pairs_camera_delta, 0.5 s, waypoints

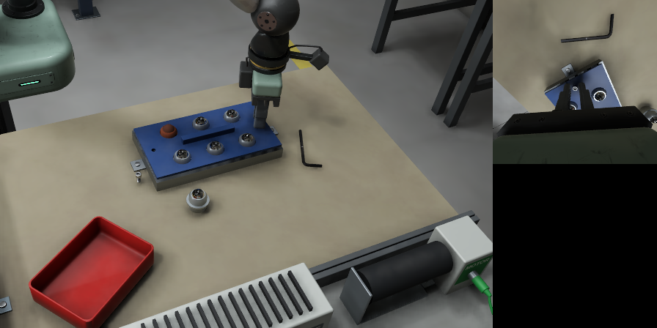R 24 -86 1073, -9 69 71, 1 72 -70, 16. Camera 751, 9 -69 -71

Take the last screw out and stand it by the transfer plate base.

position x=+0 y=+1 z=+0 rotation rx=+3.7 ry=-28.4 rz=-29.2 grip=-16
